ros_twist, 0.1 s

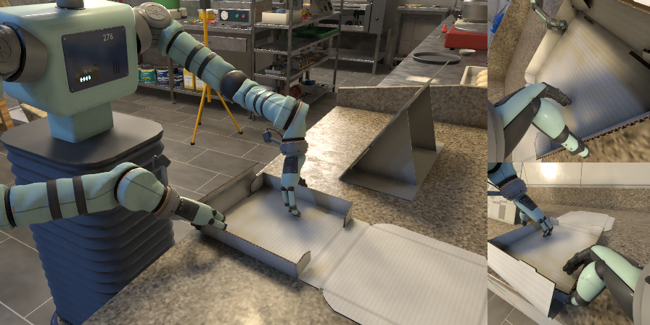R 470 -89 32, -10 67 -74, 100 4 -9, 28, tips -12 17 99, 18 57 105, 6 59 105. L 596 85 24, 21 31 -93, -19 94 27, 72, tips 5 10 102, 16 -70 105, 4 -78 105. Base. Camera 876 -640 516, -45 77 -45, 86 50 -1

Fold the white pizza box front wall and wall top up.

right_twist: {linear: {x: 0.003, y: -0.002, z: -0.003}, angular: {x: 0.00, y: 0.00, z: 0.00}}
right_gripper: {position: 0.013}
right_thumb: {thumb_x: 0.000, thumb_y: 0.000, thumb_z: 0.000}
right_index: {index_x: -0.007, index_y: 0.012, index_z: -0.001}
right_middle: {middle_x: 0.000, middle_y: 0.000, middle_z: 0.000}
left_twist: {linear: {x: 0.000, y: 0.000, z: 0.000}, angular: {x: 0.00, y: 0.00, z: 0.00}}
left_gripper: {position: 0.057}
left_thumb: {thumb_x: 0.000, thumb_y: 0.000, thumb_z: 0.000}
left_index: {index_x: 0.000, index_y: 0.000, index_z: 0.000}
left_middle: {middle_x: 0.000, middle_y: 0.000, middle_z: 0.000}
cmd_vel: {linear: {x: 0.000, y: 0.000}, angular: {z: 0.00}}
